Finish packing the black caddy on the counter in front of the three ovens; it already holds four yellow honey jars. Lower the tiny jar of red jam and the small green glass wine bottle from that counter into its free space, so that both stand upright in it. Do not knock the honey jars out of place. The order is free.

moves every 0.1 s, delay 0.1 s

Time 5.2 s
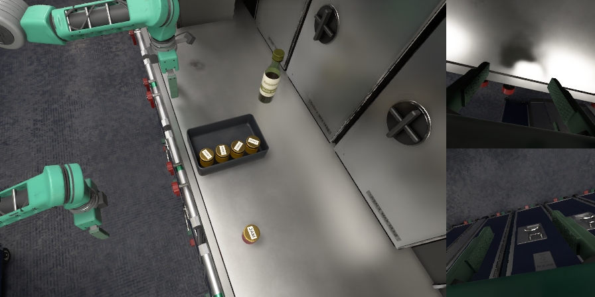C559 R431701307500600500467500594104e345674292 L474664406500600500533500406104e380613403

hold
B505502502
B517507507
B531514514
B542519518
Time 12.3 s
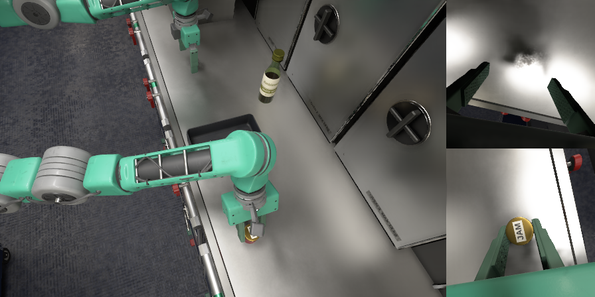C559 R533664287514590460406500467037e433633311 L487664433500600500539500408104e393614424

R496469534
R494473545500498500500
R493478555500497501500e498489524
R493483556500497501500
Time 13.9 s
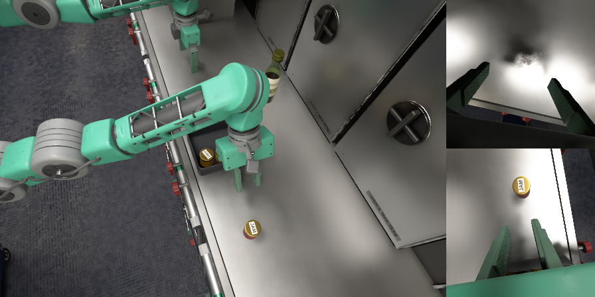C559 R530649309516591461407501463040e432625321 L487664433500600500539500408104e393614424

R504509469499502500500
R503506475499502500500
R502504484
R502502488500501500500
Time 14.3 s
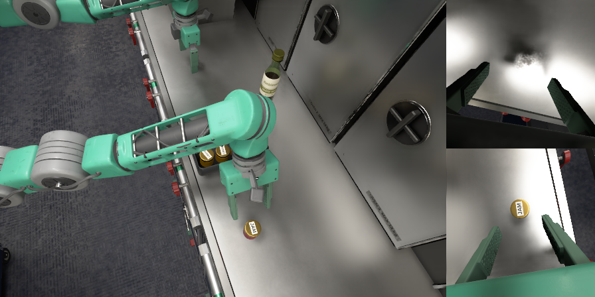C559 R531652298515591460406500466070e434628316 L487664433500600500539500408104e393614424

R501502494
hold
hold
R501507497
R502514494
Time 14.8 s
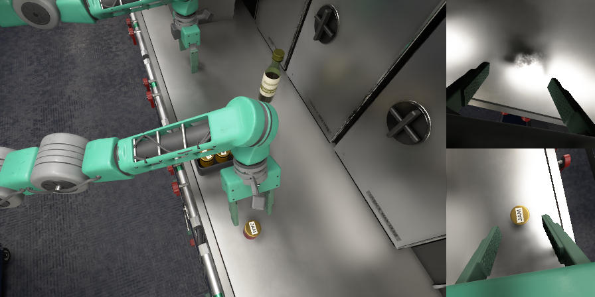C559 R532653296514591460406500467070e434628314 L487664433500600500539500408104e393614424

R503522491
R504523490
R503523490
R502519492500500500479
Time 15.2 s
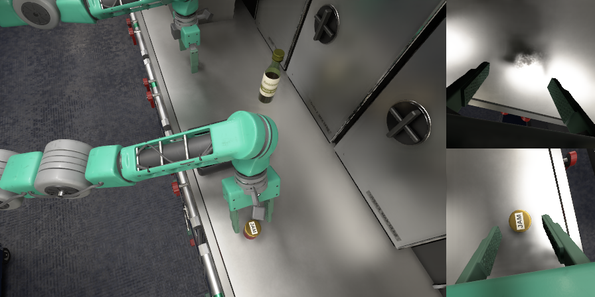C559 R533660292514591460406500467070e434633313 L487664433500600500539500408104e393614424

R502512494
R501508497
R501503499
hold
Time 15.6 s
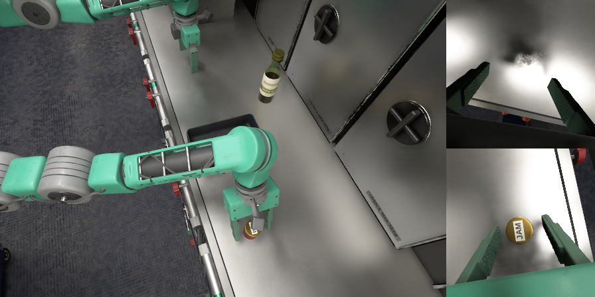C559 R534666290514591460406500467068e434636312 L487664433500600500539500408104e393614424

hold
R500500500500500500474
hold
hold
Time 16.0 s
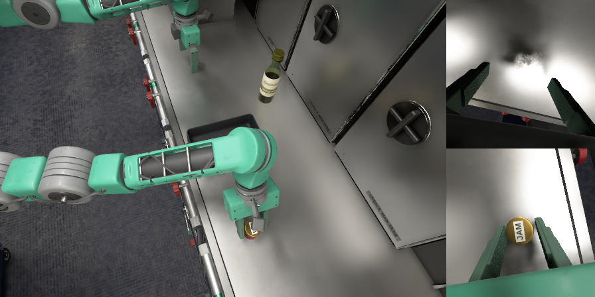C559 R534666290514591460406500467044e434636312 L487664433500600500539500408104e393614424

hold
hold
hold
hold
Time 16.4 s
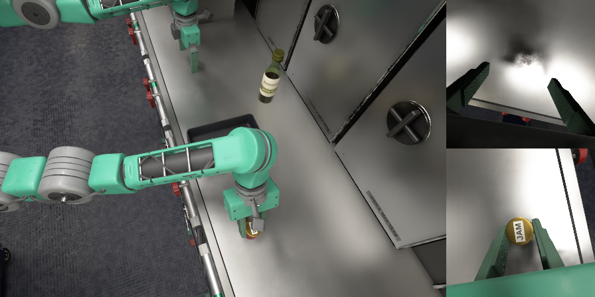C559 R534667290514591460406500467037e434636312 L487664433500600500539500408104e393614424

hold
R500493500
R500485501
R499475508
R497472518500499500500
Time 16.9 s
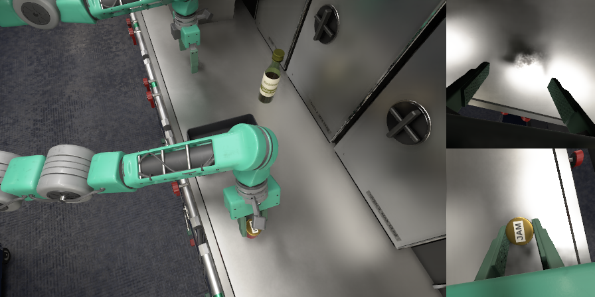C559 R534663290514590460406500467037e435635312 L487664433500600500539500408104e393614424

R495471532500498500500
R494474544
R493477552500498500500
R492481555500497500500
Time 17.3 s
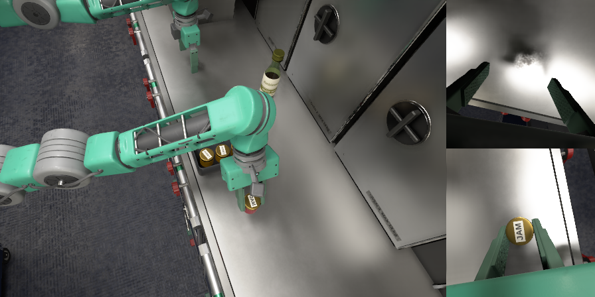C559 R532652304515590460406500465037e434628317 L487664433500600500539500408104e393614424

R491487556500496501500e494486524
R492493556500497501500e494487524
R492498557500497500500e494491525
R492502556501497500500
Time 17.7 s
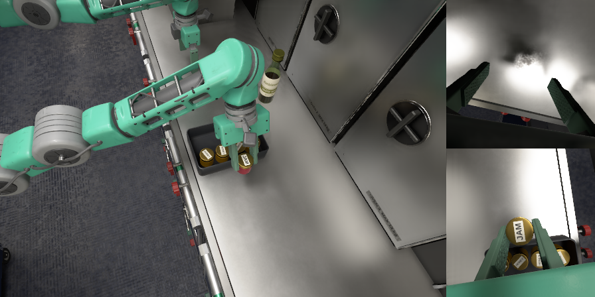C559 R528647327517590461408500460037e432623327 L487664433500600501539500408104e393614424

R492503552501497500500
R493503547500497500500
R494504539500497500500
R496505532
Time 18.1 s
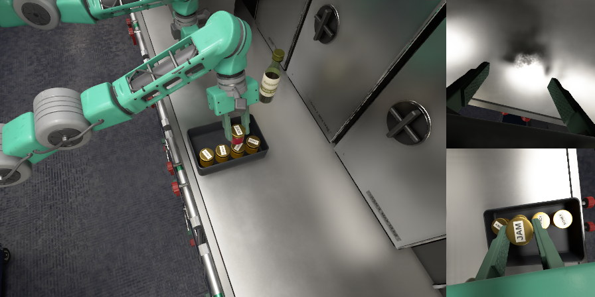C559 R524648348518590462410500456037e430621337 L487664433500600501539500408104e393614424

R497504521
R498502514500499500500
R499501506
hold
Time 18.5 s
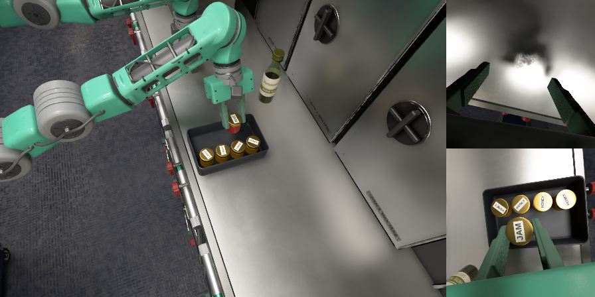C559 R523650356519591462411500455037e429620341 L487664433500600500539500408104e393614424

hold
R500500500
R500501500
R500508501
R499516502
R499525501
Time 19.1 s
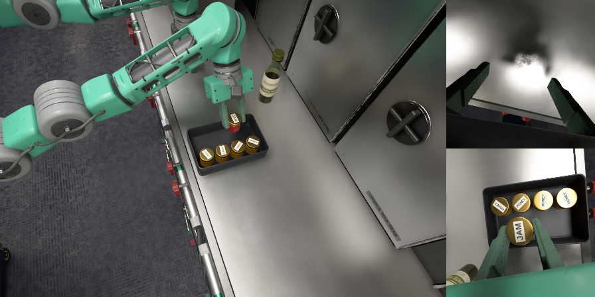C559 R523651356519591462411500455037e429621342 L487664433500600500539500408104e393614424

R499528501
R500526500
R500521500
R501515500
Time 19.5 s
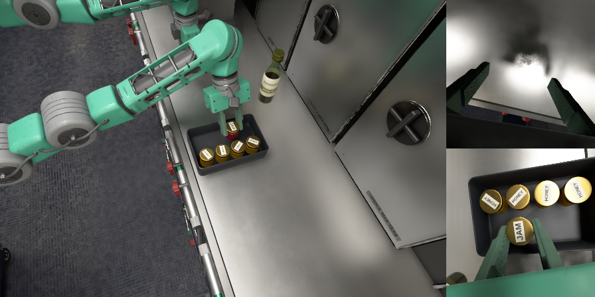C559 R523661357519591462411500455037e428630342 L487664433500600500539500408104e393614424

R500510500500500500515
R500504500
R500501500
hold
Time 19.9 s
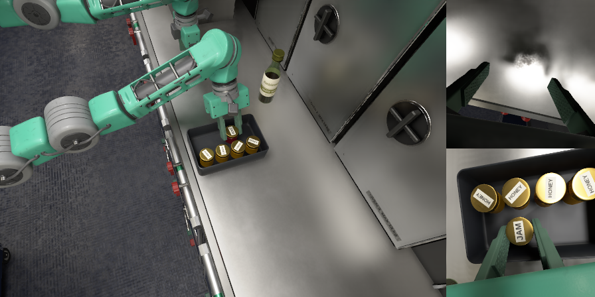C559 R523666357519591462411500455037e428633342 L487664433500600500539500408104e393614424

hold
hold
hold
hold
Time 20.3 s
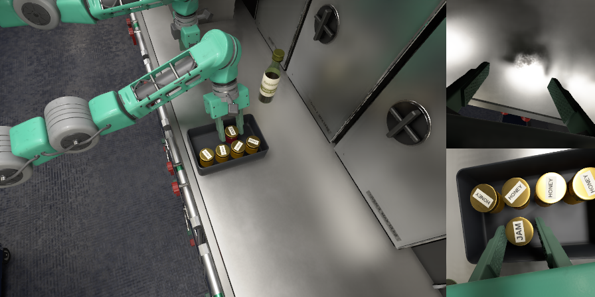C559 R523666357519591462411500455052e428633342 L487664433500600500539500408104e393614424

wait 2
R500493500
R500485500
R501474501500499499500
R501468501499497499500
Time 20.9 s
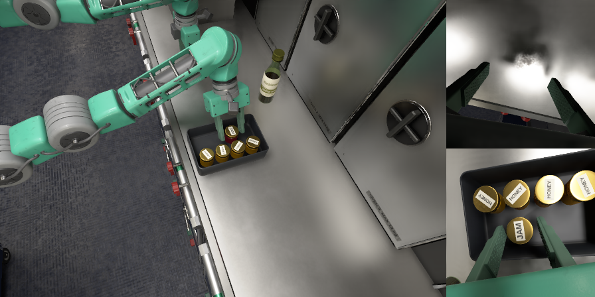C559 R523663357519591462411500455052e428631342 L487664433500600500539500408104e393614424

R503463505498492496500
R505463508498487494500
R506467511497484493500
R507468512497483492509
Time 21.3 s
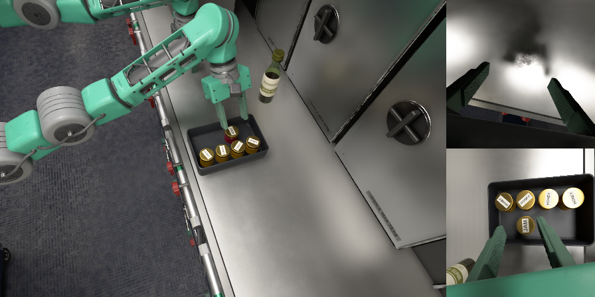C559 R524649358527589463416503446052e427626343 L487664433500600500539500408104e393614424

R508469515496482492500
R508471515497482492500
R509471517497483492500e493501503
R509472518497483491500
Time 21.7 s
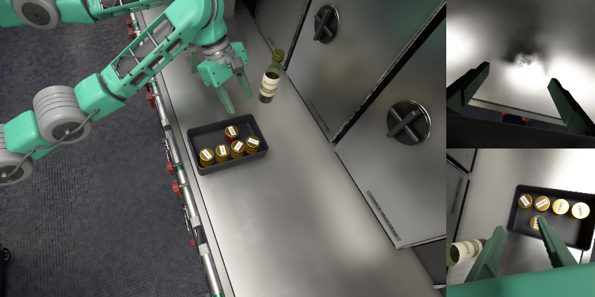C559 R527636364546583468433509426058e424628344 L487664433500600500539500408104e393614424

R510474520497483491500
R511476521497483492500
R512478523496483492500
R513481524496482492500
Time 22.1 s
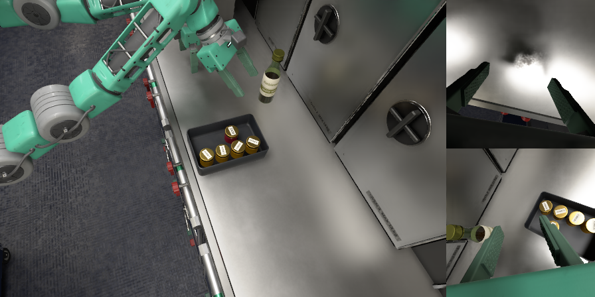C559 R531626372562576478454512412061e423628346 L487664433500600500539500408104e393614424

R513485524496482493500
R514487524496483493500
R515491526496483492500
R515494526495483493500
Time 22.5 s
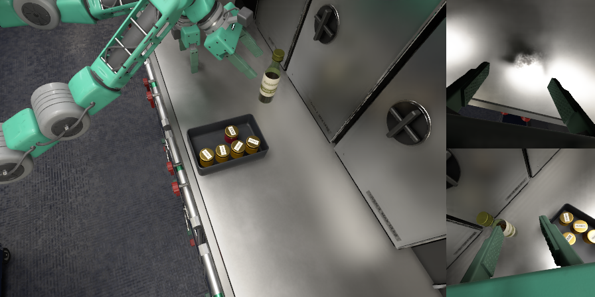C559 R536619382573568490478510403061e423628347 L487664433500600500539500408104e393614424

R515498525495484494500
R514498523496485494500
R512501519496488495500
R510501516497490496500
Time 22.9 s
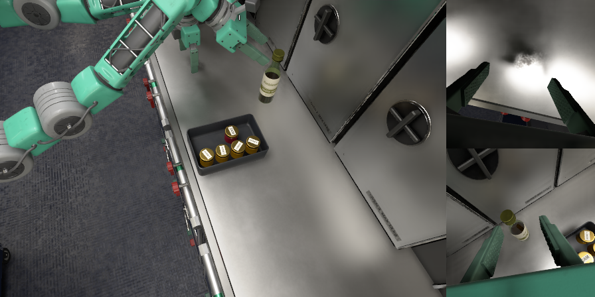C559 R542617392579561503501504400061e423629348 L487664433500600501539500408104e393614424

R507502512498493497500
R504502507498496498500
R502501503499498499500
hold
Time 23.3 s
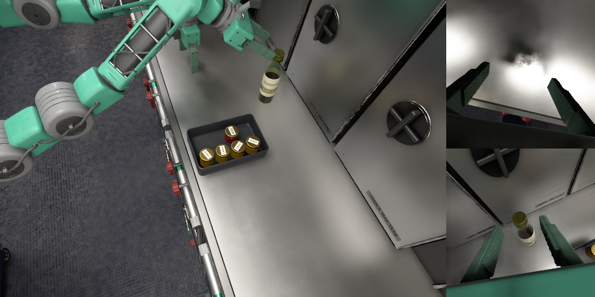C559 R545618397581557509511500401061e424629349 L487664433500600500539500408104e393614424

hold
hold
R504504501
R509509502
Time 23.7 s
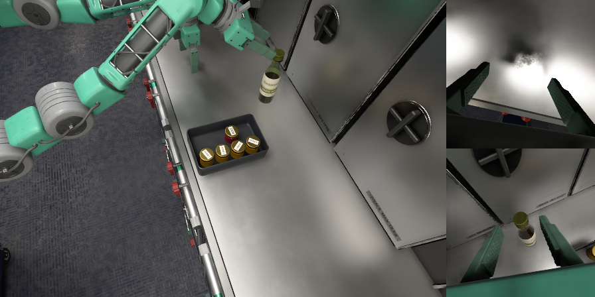C559 R545618398581557510512500401061e424629349 L487664433500600500539500408104e393614424

R515516503
R519520502
R520521502
R517518502
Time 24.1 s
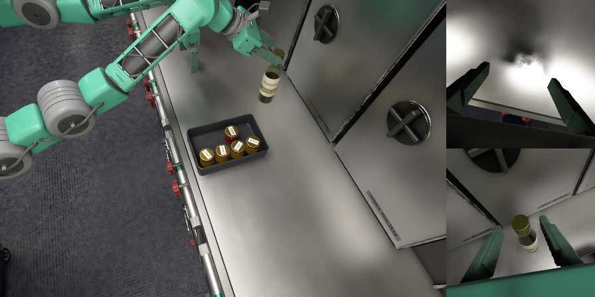C559 R552625399581557510512500401061e426628349 L487664433500600500539500408104e393614424

R514514502
R511511502500500500479
R508507501
R505504501
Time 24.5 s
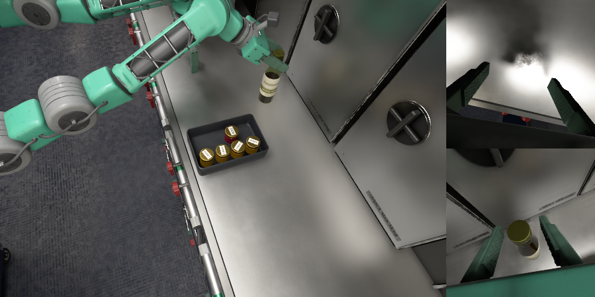C559 R557630400581557510512500401061e428624349 L487664433500600500539500408104e393614424

R502503500
hold
hold
R500500500500500500465
